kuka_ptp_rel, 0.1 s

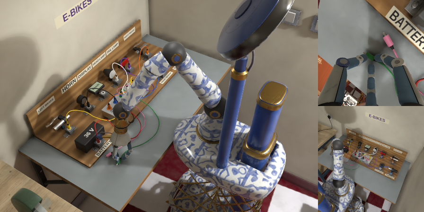R joints -21 29 27 114 0 30 125, 354 353 30, -4 27 -96, 15 -95 -27, 21, tips 0 -18 147, 16 9 146, -16 9 146. Torso joints 505. Base. Camera -342 1078 1387, 38 -58 -72, -84 -54 -1

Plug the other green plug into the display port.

PTP_REL {A1 -0.25, A2 0.43, A3 -0.23, A4 0.04, A5 -0.13, A6 -0.48, A7 0.05}
